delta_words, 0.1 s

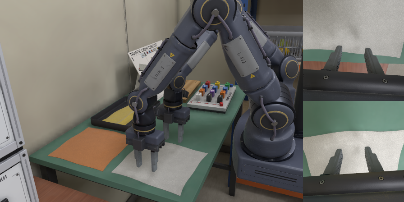R 60 498 890, 0 100 0, 87 0 -49, 44. L -37 498 722, 0 100 0, 87 0 -49, 44. Base. Camera 550, -2 37 93, 100 4 0

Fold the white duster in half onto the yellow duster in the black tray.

R down 5 L down 5 away 1 B500500500
